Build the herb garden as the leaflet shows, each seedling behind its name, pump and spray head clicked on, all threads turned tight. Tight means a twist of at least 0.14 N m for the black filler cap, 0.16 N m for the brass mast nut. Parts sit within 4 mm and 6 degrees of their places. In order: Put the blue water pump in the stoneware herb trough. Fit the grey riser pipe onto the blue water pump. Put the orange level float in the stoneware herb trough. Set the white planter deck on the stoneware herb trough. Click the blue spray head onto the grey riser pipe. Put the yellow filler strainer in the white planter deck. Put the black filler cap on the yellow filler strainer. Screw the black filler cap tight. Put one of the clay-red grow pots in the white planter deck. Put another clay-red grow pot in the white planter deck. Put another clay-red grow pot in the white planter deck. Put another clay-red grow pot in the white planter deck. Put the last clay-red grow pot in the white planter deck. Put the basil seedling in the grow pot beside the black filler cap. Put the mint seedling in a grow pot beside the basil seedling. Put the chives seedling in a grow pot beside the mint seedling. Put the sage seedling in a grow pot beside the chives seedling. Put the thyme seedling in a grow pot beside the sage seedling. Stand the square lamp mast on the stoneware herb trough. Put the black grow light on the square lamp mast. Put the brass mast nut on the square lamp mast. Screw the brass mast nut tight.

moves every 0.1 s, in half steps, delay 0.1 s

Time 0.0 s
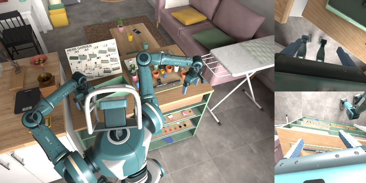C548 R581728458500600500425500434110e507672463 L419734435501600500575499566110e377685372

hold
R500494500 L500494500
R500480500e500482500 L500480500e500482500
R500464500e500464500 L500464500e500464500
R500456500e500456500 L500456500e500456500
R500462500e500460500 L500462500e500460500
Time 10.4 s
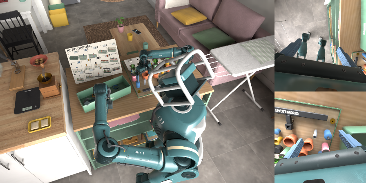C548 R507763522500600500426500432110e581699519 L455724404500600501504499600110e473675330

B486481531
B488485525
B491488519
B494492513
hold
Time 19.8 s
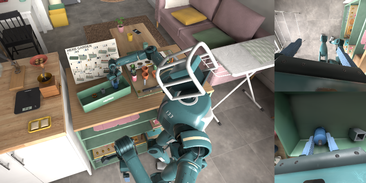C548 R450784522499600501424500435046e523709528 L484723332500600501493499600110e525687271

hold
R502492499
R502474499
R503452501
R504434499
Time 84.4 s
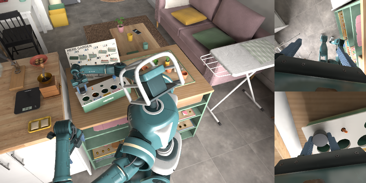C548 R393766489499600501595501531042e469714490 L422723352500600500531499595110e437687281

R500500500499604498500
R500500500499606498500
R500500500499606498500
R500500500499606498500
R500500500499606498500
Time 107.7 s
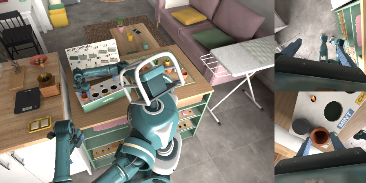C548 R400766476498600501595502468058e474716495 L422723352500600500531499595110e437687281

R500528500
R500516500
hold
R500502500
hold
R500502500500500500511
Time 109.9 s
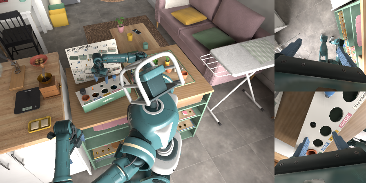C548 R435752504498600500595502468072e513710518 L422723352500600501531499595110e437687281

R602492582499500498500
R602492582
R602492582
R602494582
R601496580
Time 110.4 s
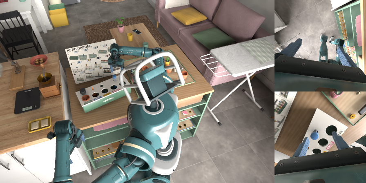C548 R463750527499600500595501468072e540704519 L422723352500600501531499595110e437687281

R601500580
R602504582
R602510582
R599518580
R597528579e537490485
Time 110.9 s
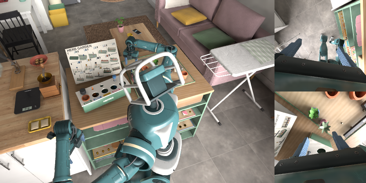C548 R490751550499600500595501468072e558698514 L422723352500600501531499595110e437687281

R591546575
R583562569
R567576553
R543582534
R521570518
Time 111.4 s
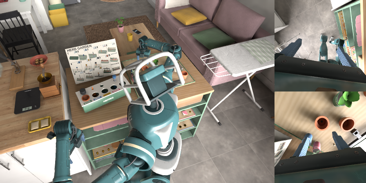C548 R511767567500600500595500468072e561698513 L422723352500600501531499595110e437687281

R507548508
R503524501
R499508498
hold
hold
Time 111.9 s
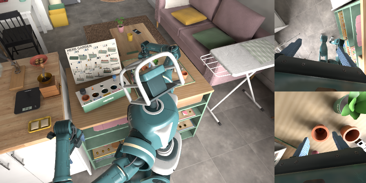C548 R513776569500600500595500468072e559698513 L422723352500600500531499595110e437687281

hold
hold
R501512502
R501522502
R500528500
R501524502
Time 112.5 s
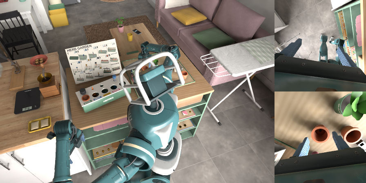C548 R513779569500600500595500468072e558699514 L422723352500600500531499595110e437687281

R503514501
hold
hold
R499500498500500500481
hold
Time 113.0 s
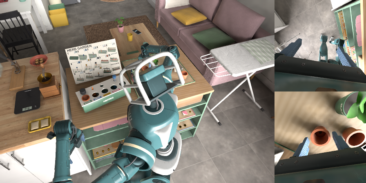C548 R513782569500600500595500468072e558699514 L422723352500600500531499595110e437687281

hold
hold
hold
hold
R500482500
R500462494
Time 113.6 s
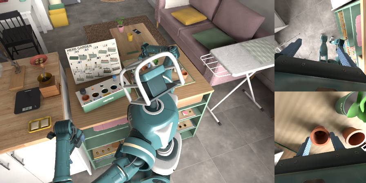C548 R513780569500600500595500468059e558699514 L422723352500600500531500595110e437687281

R502442470
R503432440e555476471
R499434411
R493444393
R483454383497498499500
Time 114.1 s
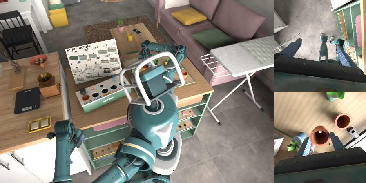C548 R513764551499600501595501468059e572692506 L422723352500600500531500595110e437687281

R472462381e535484471
R456468384497500499500e513498489
R442474391
R424480401
R410484410
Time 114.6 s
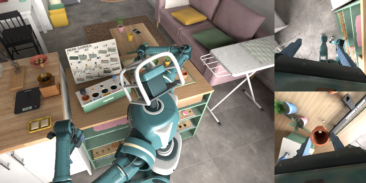C548 R500756522500600501595501468059e574691505 L422723352500600500531500595110e437687281

R396486424
R390488436
R383488449500500500500
R379490455
R379490461
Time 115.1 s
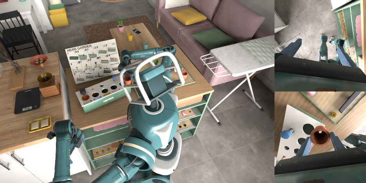C548 R471752504500600500595500468059e545703518 L422723352500600500531500595110e437687281

R378492464e363540513
R376494466
R376494466
R377498462
R380502458
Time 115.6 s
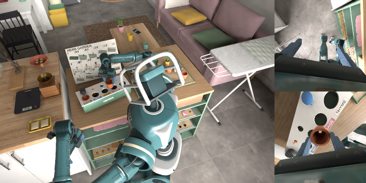C548 R438750494500600500595500468059e508712516 L422723352500600500531500595110e437687281

R391510459
R409516461
R440522472499498503500
R466526482
R487518494
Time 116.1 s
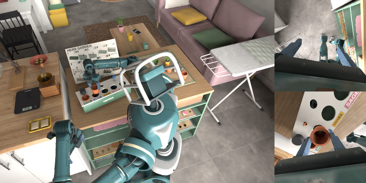C548 R417755485500600500595500469059e488714507 L422723352500600500531500595110e437687281

R497506499500500500500
hold
hold
R501514502501500502500
R499528503
R499536503
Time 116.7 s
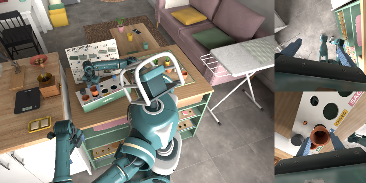C548 R417757485499600500595501469059e488715507 L422723352500600500531499595110e437687281

R500536500
R500538500
R500536500
R500532500
R500528500
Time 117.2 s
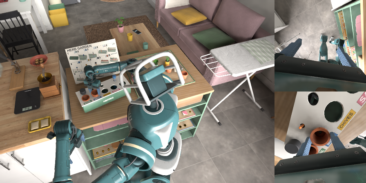C548 R416768485499600500595501469059e489720506 L422723352500600500531499595110e437687281

R500518500
hold
hold
R500502500500500500511
hold
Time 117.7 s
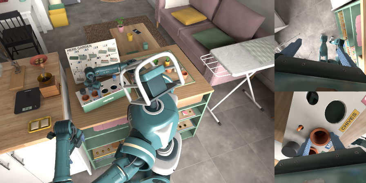C548 R416770485499600500595501469064e489720506 L422723352500600500531499595110e437687281

hold
hold
R500490500
R502472499
R516458505
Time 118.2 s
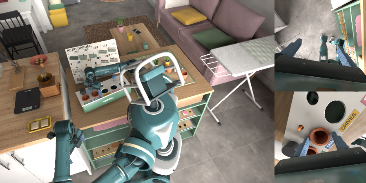C548 R416769485499600500595501469070e489720506 L422723352500600500531499595110e437687281

R541454514500500500503
R572458524
R598468534
R613478542
R619486544
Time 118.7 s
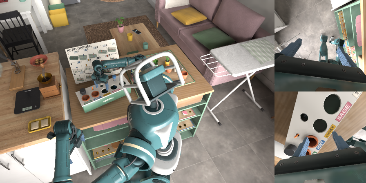C548 R437758492499600500595501469073e508715516 L422723352500600501531499595110e437687281

R619490546
R620494548
R617494553
R616496556
R615498558
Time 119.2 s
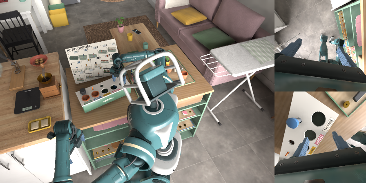C548 R468756507499600500595501469073e544705518 L422723352500600501531499595110e437687281

R613500559
R610500562e601448455
R609500564e591458450
R608502569
R606506569
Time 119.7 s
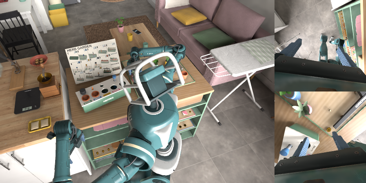C548 R498756524499600500595501469073e571691506 L422723352500600501531499595110e437687281

R605512572499502498500
R601516573
R600524576e529494473
R595534575e519504483
R583546569
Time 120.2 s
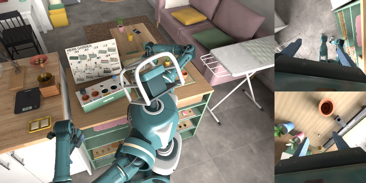C548 R525762545499600499595500468073e581687498 L422723352500600501531499595110e437687281

R566560556
R543560538
R522550520
R504532507
R501514502
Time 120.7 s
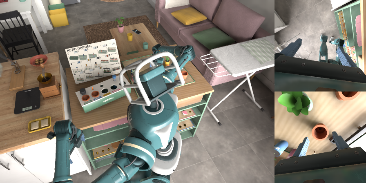C548 R535776554500600500595500468073e579689500 L422723352500600500531499595110e437687281

hold
R500500500
hold
R498506501
R500516500501502502500
R500526500
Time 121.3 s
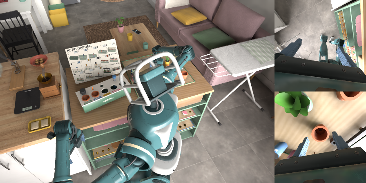C548 R535778554500600500595500468073e578690501 L422723352500600500531499595110e437687281

R500528500
R500520500
R500510500502500499500
hold
hold
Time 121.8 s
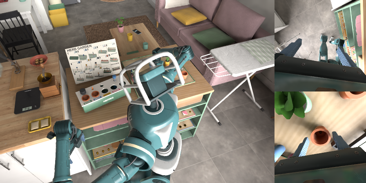C548 R535782554500600501595501468073e577690502 L422723352500600500531499595110e437687281

R501498502500500500481
hold
R500500500
hold
hold
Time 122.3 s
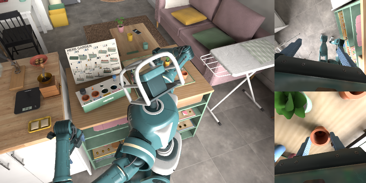C548 R535782554500600501595501468059e577690502 L422723352500600500531499595110e437687281

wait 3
R500484500e510504492
R497466497
R482444483
R465434465
R445434449
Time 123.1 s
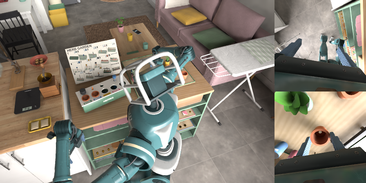C548 R534775552499600501595501467059e580690499 L422723352500600500531500595110e437687281

R426442437
R415454430e494502506
R408464430497498499500
R405470431
R405476433
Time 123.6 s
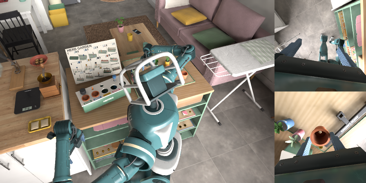C548 R512759534500600501595500468059e577688502 L422723352500600500531500595110e437687281

R402478436
R398480437
R397482440
R396484443
R395484445
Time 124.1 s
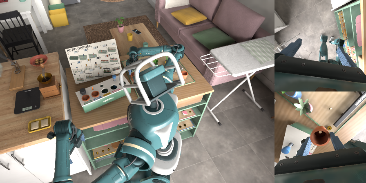C548 R485754516500600500595500468059e558697514 L422723352500600500531500595110e437687281

R391484448
R388486451e374548526
R387490454500498500500e372536514
R388494458e376530502
R389500460
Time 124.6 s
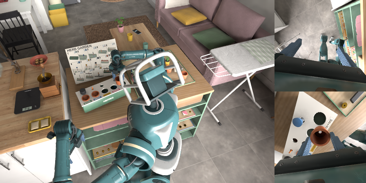C548 R455750502500600500595500469059e524709519 L422723352500600500531500595110e437687281

R400510467
R415520474
R445526483
R472526493
R491518499
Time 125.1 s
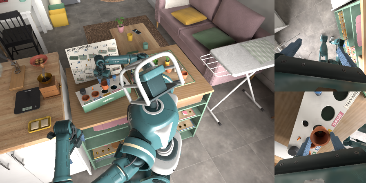C548 R434754494500600500595500469059e505714515 L422723352500600500531500595110e437687281

hold
hold
R500500500
R500502500
R500514500
R500526500501500502500
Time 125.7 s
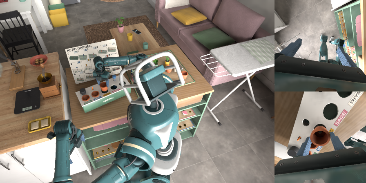C548 R433756494500600500595500469059e505715515 L422723352500600500531499595110e437687281

R501534502
R501536502
R500536500
R499534498
R500534500
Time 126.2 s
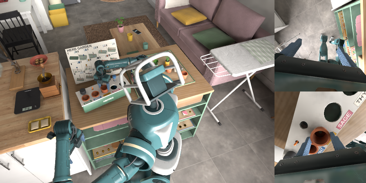C548 R433765494499600500595501469059e506718515 L422723352500600500531499595110e437687281

R500530500
R500516500
hold
hold
R500502500500500500511
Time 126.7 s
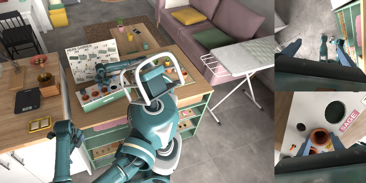C548 R433770494499600501595501469059e506719514 L422723352500600500531499595110e437687281

hold
hold
hold
R500490500
R500472500
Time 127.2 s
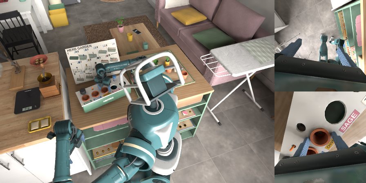C548 R433770494499600501595501469070e506719514 L422723352500600500531499595110e437687281

R515460506
R540458512500502500503
R569462523500504500500
R596472533
R611484540499504498500
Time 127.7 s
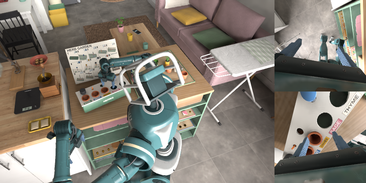C548 R447760499499600501594501467073e520714518 L422723352500600500531499595110e437687281

R616490543499506498500
R617494545500506500500
R615496547500506500500
R614500550499506498500
R614502550499506498500
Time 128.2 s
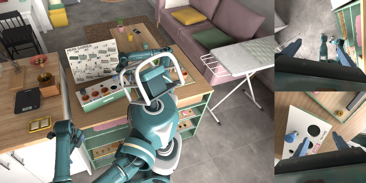C548 R478759512499600501592501462073e554699515 L422723352500600501531499595110e437687281

R613502552499508498500e595442451
R612502555499508498500e587450445
R609504558500508500500e574462445
R607504561500508500500
R607504561500508500500
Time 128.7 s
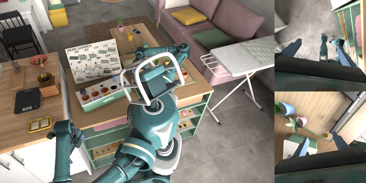C548 R507759528499600500589501455073e576687501 L422723352500600501531499595110e437687281

R608506563500506500500
R607506565500506500500
R605506568500508500500e524498473
R602506569500508500500e516506484
R600508571499506498500e510510492
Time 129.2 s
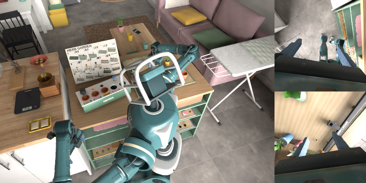C548 R536761546499600500586501449073e585684493 L422723352500600500531499595110e437687281

R601512573499506498500
R599516574502506499500
R592518570502504499500
R580520566502504499500
R560522553
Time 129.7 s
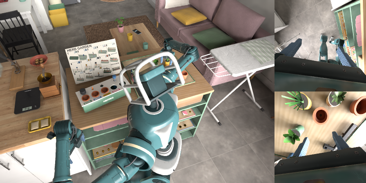C548 R562766566500600500584500445073e583688496 L422723352500600501531499595110e437687281

R537524534
R518518517500500500500
R506508506
hold
hold
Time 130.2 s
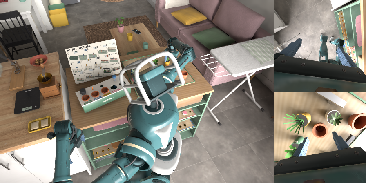C548 R567769570500600500584500445073e580691500 L422723352500600500531499595110e437687281

hold
R500514500e502512499
R500530500502502499500
R499544503
R499550503
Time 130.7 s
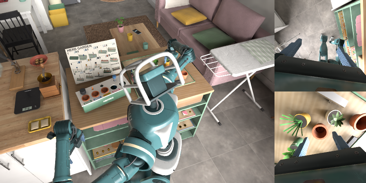C548 R567775570500600501583500444073e580694500 L422723352500600500531499595110e437687281

R500544500
R500532500
R500518500
hold
hold
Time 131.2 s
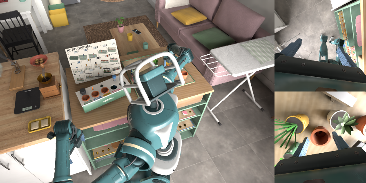C548 R567782571500600501583500445073e578696502 L422723352500600500531499595110e437687281

R500498500500500500481
hold
hold
hold
hold
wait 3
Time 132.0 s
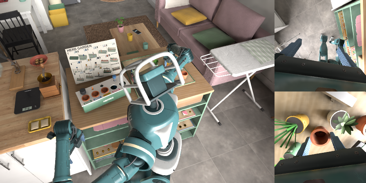C548 R567782571500600501583500445059e578696502 L422723352500600500531499595110e437687281

R499482498
R493462492
R470446474
R444440454499500498500e527462468
R421444436e526462466
